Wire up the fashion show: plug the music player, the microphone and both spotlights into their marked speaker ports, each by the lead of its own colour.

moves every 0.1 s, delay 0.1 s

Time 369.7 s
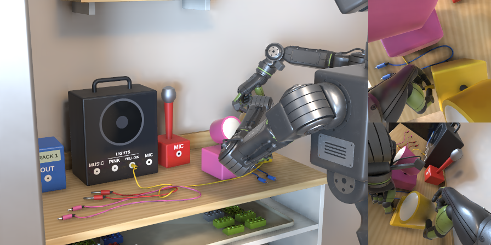C515 R555619728509600500402509486030t511517607i516579607m506544567r490542559l479541554e640573699 L565650707545557569545419537000t515463607i519444609m507454562r490456555l477458550e535621614

Rm500500501r500499501 L500499499501500501500t506475481i506526480
Rl500500501 L501499498502501501500t505478485i505523484m500500499r500500499l501500499
L501499497t504482488i504519487m500500498r500499498l500499498
Rm500500501 L501499496t504486492i503516491m500499498
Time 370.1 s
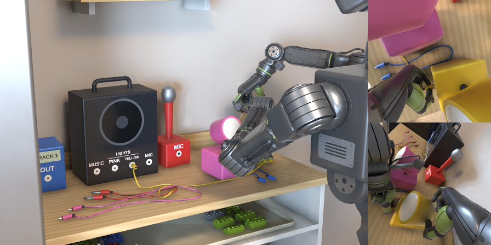C515 R556619728510600500402510485030t512516607i516579607m506544568r490541560l479540554e640573699 L565650707545556569546419536000t516463607i519444609m507454561r490456555l478458550e535622613

L501499496t503491495i502511494
L501499496t502495497i501507497
L501500497t501496498i501506498m500501503r500501502l501502502
L501500497m500502505r500502504l502502504
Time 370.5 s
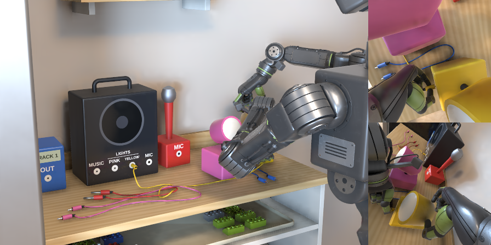C515 R556619728510600500402510485030t513515607i517578606m506544568r490541560l479541555e640573699 L566650706545556569546419535001t517465607i518444609m506453560r490456554l477457549e535622613

Lm500502506r500502504l501502504
Li501506497r500501503l501501503
Lt501495498i501505497m500501503r500501502l501501502
Lt501496498m500500503r500501502l501501502
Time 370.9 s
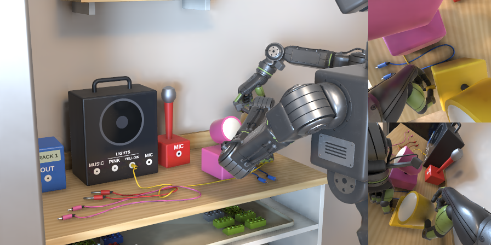C515 R556619728510599500402510485030t513515607i517578606m506544568r490541560l479541555e640573699 L566650706545556569546419535001t517466608i519444610m507456566r490458559l478459553e535623612

Lr500500502
Lt501489494i502511493m500500502r500500502l500500502
L500499498t502479487i504520486r500500501l500500501
L500498499t505470477i506527476m500500498r500500498l500499499
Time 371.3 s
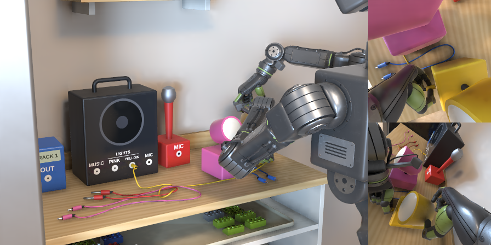C515 R556619728510599500402510485030t513515607i517578606m506544568r490541560l479541555e640573699 L566650706545556569546419535000t518465607i520445609m507456569r490459561l479460555e535623612

Lt505469475i506528474m500500497l500499498
R499510495 L499498500498498499500m500500497r500500497l500499498
L497498503496497498500t505470476m500500497r500499497l500499498e500490508
R500510494 L495498505496496498500l500499498
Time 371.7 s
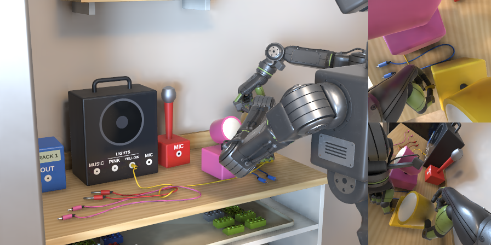C515 R556619728510600501402510485030t513516607i516578607m506544568r490541560l479541555e640573699 L566650706545557569545419538000t516463607i518444609m507456566r490459559l478459553e535622613

L494498507496496498500m500499498l500499498e500486510
R501510493499500499500 L493497508496496498500r499499499e500484511
R501510492 L493497509496496498500e501484512
L493497508497496499500e502487510
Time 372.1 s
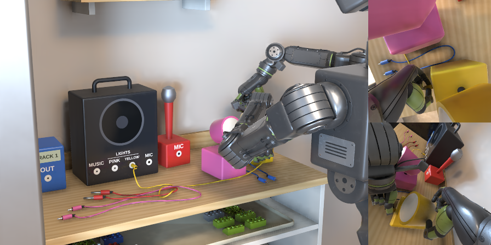C515 R556619727509600501401509486030t509517607i516579607m506544568r490541560l479541555e641573699 L565649708544560567540420545000t513462606i518442609m507455563r490457556l478458551e535617617

R501510492r500500501
R501510493l500499501 L495498503501500501500
R500510495 L497499499504503502500
R500510496 L499500497506504503500
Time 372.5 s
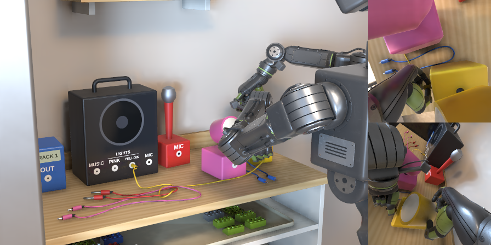C515 R556619727509600500401509486030t508517606i516580607m506544568r490541561l478540555e641573699 L565649709543560567539421546000t512461606i518441609m507455563r490457556l478458551e535615618

R500510496 L500501496507505503500
R500510496 L501501496505504502500
hold
hold
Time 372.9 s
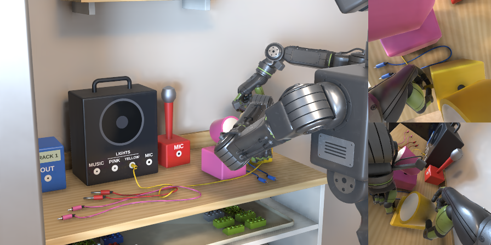C515 R556619728510600500402510486031t511516607i516579607m506544568r490541561l478540556e640573699 L565650708545557569545419537000t514461606i518442609m507455563r490457556l478458551e532617615

L499500499500500500500
hold
R499508496t502502500i500497500 L499500500t508475481i507529477
R498506496t499500500i500500501 L500499500t505487492i503516489m500501504r501502503l501502502
R498503496t499499501i500501502 Lt503505499i500498497m500502508r501502508l501502506
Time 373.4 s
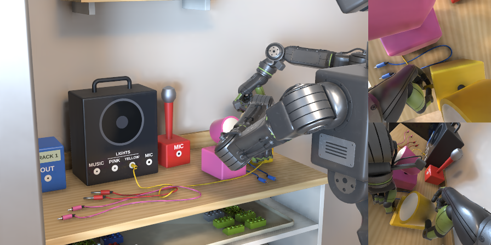C515 R556619728510600500402510486031t512516607i516579607m506544568r490541561l478540556e640573699 L565650708545557569545419537000t514461606i518442609m507455563r490457556l478458551e532618615

R499500495 Lt503511501i499491499m500500507r500501506l501502507
R500496496e501495500 Lt503512502i498490500m500499508r500500503
R500491496t501500501 Lt501509501r500500502l500501503
R500486497 L500497494t500502499i499498500m500500503r500500502
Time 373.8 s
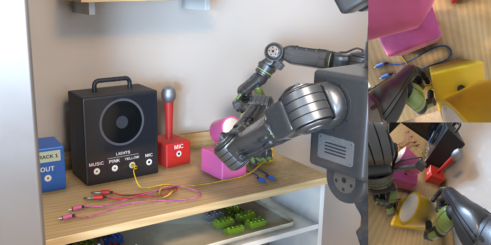C515 R556619727511599500402511485032t510515608i516580608m506544568r490541561l478540556e640572699 L565650708545557569545419537010t517471607i518435608m507456572r490459563l479461558e533617615

R501484497t503500501i500500501m500500503r500500502l500500502 L498494489
R500486498i499500501m500500504 L495491487i500501500r500500502
R500492498t503499500m500500504r500500502 L494491486m499500499r500501501
R502495495500501500500t502500500m500500503r500500502l501500502 L497488489500500502500
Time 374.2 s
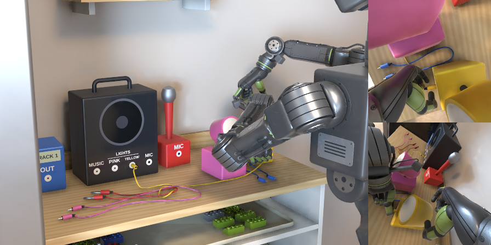C515 R556614727510599500402510486032t513514609i516580609m506544571r490541563l478539557e640570699 L564648705545557569545419537014t517473606i517433608m507456575r490459565l479461560e530618613

R508491490500502501500t502500500 L502480493498501505500
R514486483501504502500t501500500r500500502 L508470496496503509500
R519481478501507503500r500499501 L512462496495503512500
R522479474501509503500e535488501 L513455494495504510500e502462524
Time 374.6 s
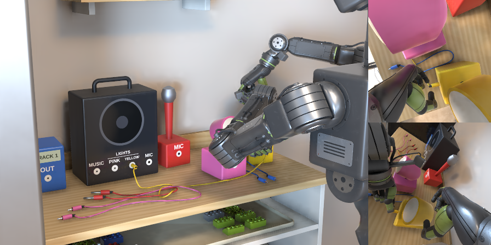C515 R558610724509600500401509489032t515514609i515580609m506544574r490541565l479539559e647568700 L564640702542562567552424539013t517473606i517433608m506456574r490460566l479461560e530614615

R522478473501509503500e534487498 L513450491496505506500e494452520
R519479475500508503500 L510450488498506500500e490459511
R515482478500507502500 L508455485502506492500e485471501
R512486482500505501500 L507465483505506487500e479486491
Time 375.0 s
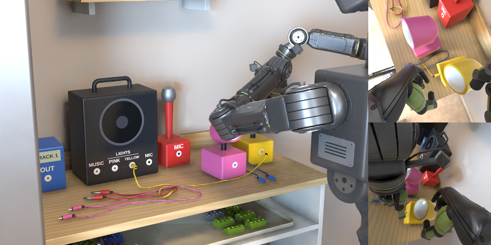C515 R567602715505600501400505501032t515514609i515580609m506544574r491540566l479539559e663563700 L570622699539569561561431539013t517473606i517433608m506456574r490460566l479461560e528597623

R509488486500504501500 L508473480506507486500
R506492491 L509481480506507489500
L508488483505506494500
R501499498500500500500 L506494488503503497500
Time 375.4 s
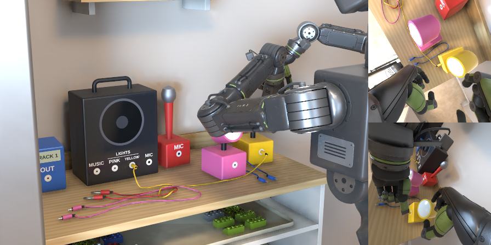C515 R572596708502600501400502509032t515514609i515580609m506544574r491540566l479539559e669561699 L575607691557555561551418527013t517473606i517433608m506456574r490460566l479461560e521595618

L502497494
hold
hold
hold
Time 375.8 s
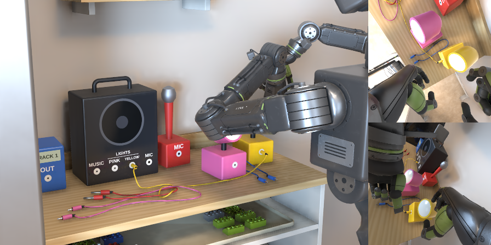C515 R572596708502600501400502509032t515514609i515580609m506544574r491540566l479539559e669561699 L576605688560552561549416523013t517473606i517433608m506456574r490460566l479461560e519597617

hold
R499498497 L501499498501501500500
Le502504500
R499498497 L500500498500500500500
hold
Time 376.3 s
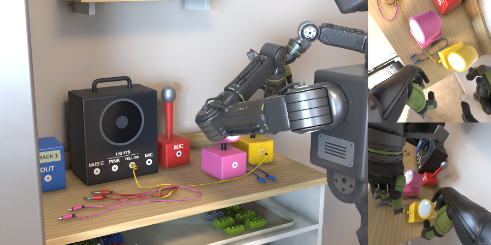C515 R572596708502600501400502509032t515514609i515580609m506544574r491540566l479539559e669561699 L577605688560552561550416522013t517473606i517433608m506456574r490460566l479461560e520597617

L500499498
hold
B500502500
B501508500
B503517500
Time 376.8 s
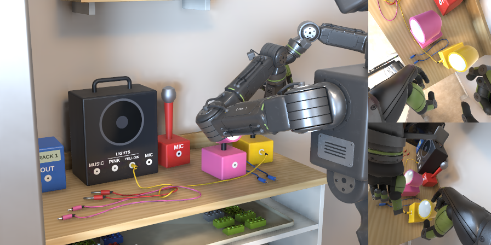C515 R572596708502600501400502509032t515514609i515580609m506544574r491540566l479539559e669561698 L577605688560552561550416523013t517473606i517433608m506456574r490460566l479461560e520598617

B504527500
B505536500
B506544500
B508551500
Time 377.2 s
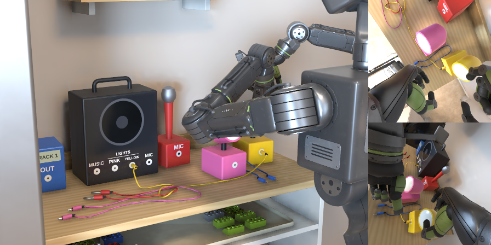C515 R560596701502600501400502508032t515514609i515580609m506544574r491540566l479539559e658561694 L565605682560552561550416523013t517473606i517433608m506456574r490460566l479461560e510598611

B508557500
B509561499
B509564499
B509566500
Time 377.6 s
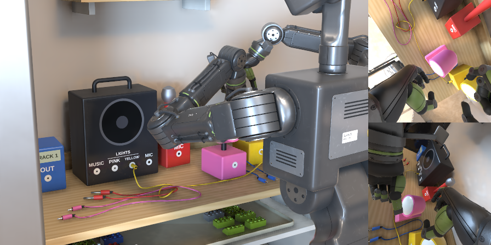C515 R537596690502600501400502509032t515514609i515580609m506544574r491540566l479539559e637561682 L542605670560552560550416523013t517473606i517433608m506456574r490460566l479461560e488598600

B509567500
B510566500
R500499499 B509563500
B508559500
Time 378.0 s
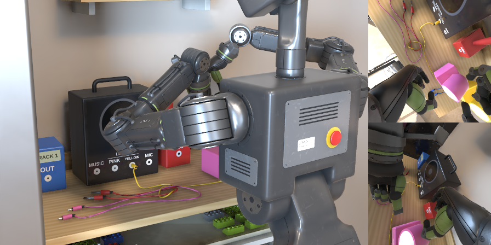C515 R511596676502600501400502509032t515514609i515580609m506544574r491540566l479539559e611561669 L516605657560552561550416523013t517473606i517433608m506456574r490460566l479461560e462598587

B508554500
B507548500
B506540500
B505532500
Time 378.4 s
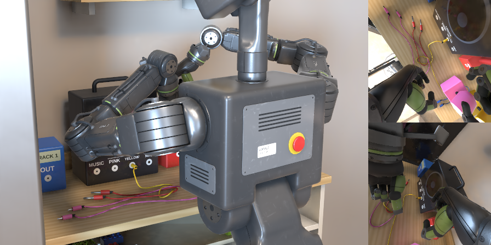C515 R490596665502600501400502509032t515514609i515580609m506544574r491540566l479539559e590561657 L495605646560552560549416522013t517473606i517433608m506456574r490460566l479461560e441598576

B503523500
B502513499
hold
hold
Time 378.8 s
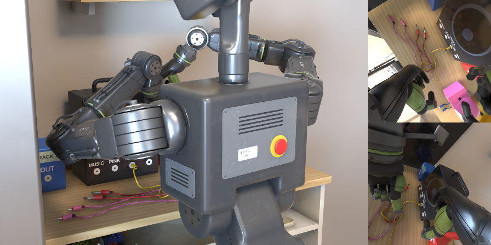C515 R482596661502600501400502509032t515514609i515580609m506544574r491540566l479539559e580561652 L487605642561552560549416522013t517473606i517433608m506456574r490460566l479461560e431598571

hold
hold
hold
hold
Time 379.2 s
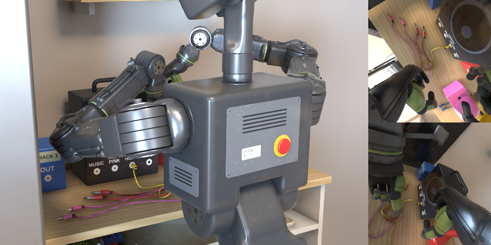C515 R484596662502600501400502509032t515514609i515580609m506544574r491540566l479539559e581561653 L489605643560552560550416523013t517473606i517433608m506456574r490460566l479461560e431598571

hold
hold
hold
Rt500496506i500504506 L501489499
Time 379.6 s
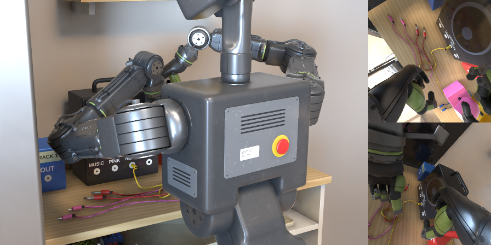C515 R483596662502600501400502509032t515514609i515580609m506544574r491540566l479539559e580561653 L488605642560552560550416523013t517473606i517433608m506456574r490460566l479461560e431598571

R500500497 L502478498500501500500
R502508493500504502500 L502469497500502499500
R505518489500508504500t500499501 L503465497502504497500e493472502
R507526485499512507500 L502466496504505496500e486469496
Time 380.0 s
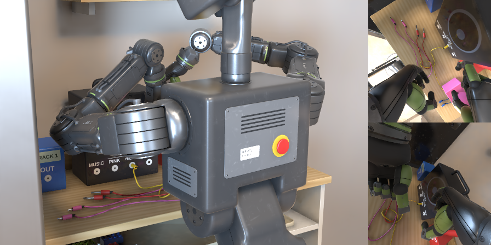C515 R484599660500600501401500513039t515510615i515584615m506544574r491540566l479539559e582562652 L489596642562551559549416521013t517473606i517433608m506456574r490460566l479461560e432593573

R504532481498515508500 L500470496506504495500e483473491
R499534479498516509500 L499477496505503495500e486479491
R495534478498516509500 L498483496504502496500e487484490
R490533478497517508500 L498490498
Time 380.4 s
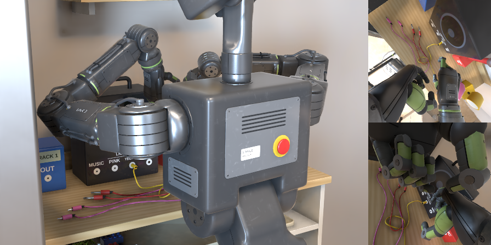C515 R485613653488599500407489534039t515510615i515584615m506544574r491540566l479539559e589568652 L490584641569543559545411512013t517473606i517433608m506456574r490460566l479461560e426581571

R486533478496517508500 L499496499501500499500
R481531477496517508500
R478529477496517508500 L500499498
R473527478496517507500
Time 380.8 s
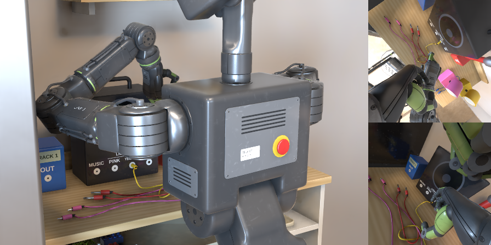C515 R478627643476597499420481557039t515510615i515584615m506544574r491540566l479539559e584577653 L489582641569541559543410511013t517473606i517433608m506456574r490460566l479461560e424579569

R468525478496518506500
R464521479495518505500e447527497
R462517480494517505500e445523492
R461513482493517504500e446521488
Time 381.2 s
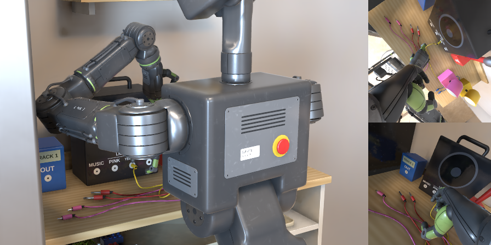C515 R463638634468595499439481577039t515510615i515584615m506544574r491540566l479539559e564591653 L489582641569541559543410511013t517473606i517433608m506456574r490460566l479461560e424579569

R460511484493517503500e448520484
R461509487493517502500e451517481
R464509489492517502500e456515479
R471513491492516501500e464514479
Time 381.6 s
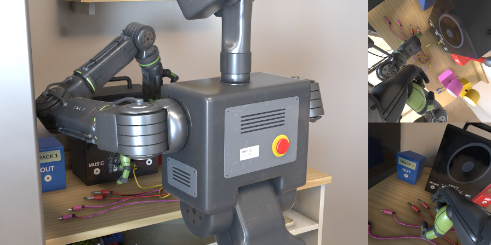C515 R446643628464593497462488592039t515510615i515584615m506544574r491540566l479539559e542599646 L489582641569541559543410511013t517473606i517433608m506456574r490460566l479461560e424578569

R477515494492515501500e472512481
R486517497493512501500
R494515498495508501500
R499508499498504501500
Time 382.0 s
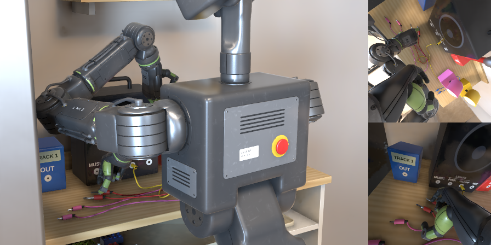C515 R437651625462592494482499598039t515510615i515584615m506544574r491540566l479539559e529605638 L489582641569541559543410511013t517473606i517433608m506456574r490460566l479461560e424579569

hold
hold
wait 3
R502499500 L502499500
R502499501
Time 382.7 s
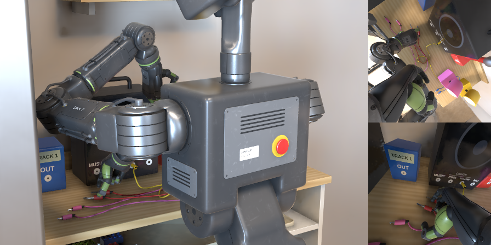C515 R437652625461592494484500599039t515510615i515584615m506544574r491540566l479539559e529607637 L489582641569541559543410511013t517473606i517433608m506456574r490460566l479461560e424579569

hold
hold
hold
R500503500
R499507501
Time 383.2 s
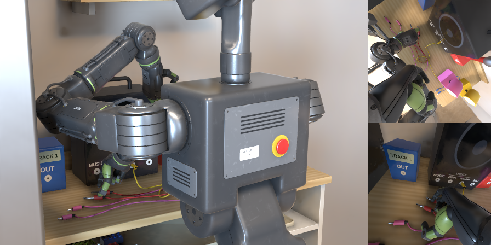C515 R437652626461592494484500599039t515510615i515584615m506544574r491540566l479539559e529607637 L489582641569541559543410511013t517473606i517433608m506456574r490460566l479461560e424578569

R499509501500500499500
R499508501
R499507500
R500506499
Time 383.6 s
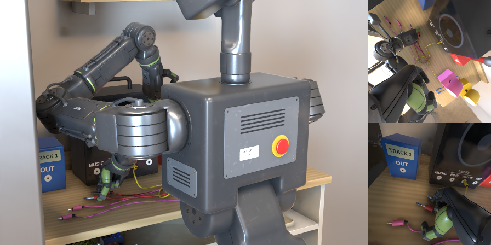C515 R436656626462592494484500599039t515510615i515584615m506544574r491540566l479539559e529608636 L489582641569541559543410511013t517473606i517433608m506456574r490460566l479461560e425578569

R501505499
R501504499
R501502500
R500501502
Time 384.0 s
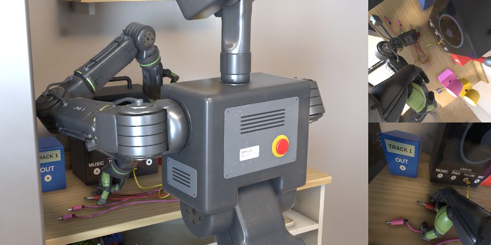C515 R436659626462592494484500599039t515510615i515584615m506544574r491540566l479539559e529610635 L489582641569541559543410511013t517473606i517433608m506456574r490460566l479461560e425578569

R500500506
R500499509
R499499511
R499499511e501495503
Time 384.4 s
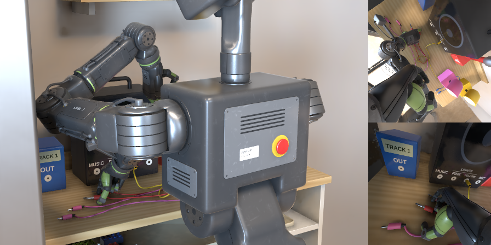C515 R436659629462592494484500599039t515510615i515584615m506544574r491540566l479539559e530610636 L489582641569541559543410511013t517473606i517433608m506456574r490460566l479461560e425578569

hold
R501499499
R502499491
R503499487
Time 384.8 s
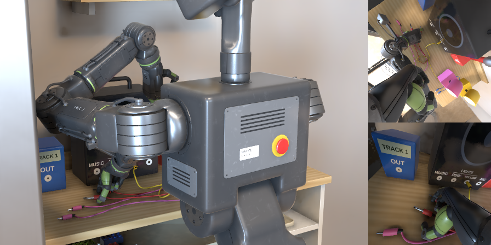C515 R436659631462592494484500599039t515510615i515584615m506544574r491540566l479539559e530608636 L489582641569541559543410511013t517473606i517433608m506456574r490460566l479461560e424578569

R502499491
R501499496
hold
hold
R500500500
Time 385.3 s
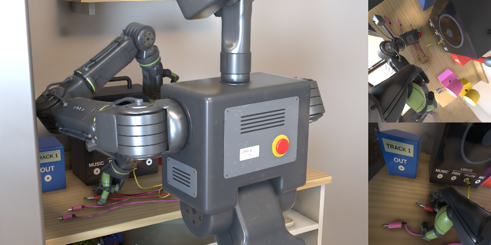C515 R436659628462592494484500599039t515510615i515584615m506544574r491540566l479539559e529609636 L489582641569541559543410511013t517473606i517433608m506456574r490460566l479461560e424578569

R500500500499500501500
hold
R501500499
hold
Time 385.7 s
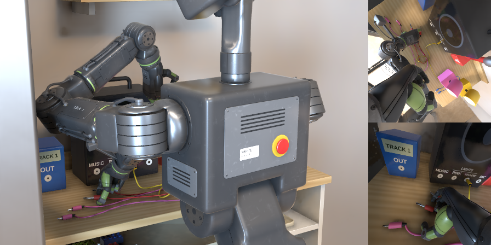C515 R436660628461592493484501599039t515510614i515584615m506544574r491540566l479539559e530610636 L489582641569541559543410511013t517473606i517433608m506456574r490460566l479461560e424578569

hold
R501504499t500505493i500495493
R501507499
R500507500t500505494i500495494
R500505500t501505498i501496498
R501504500t501505499i501496499
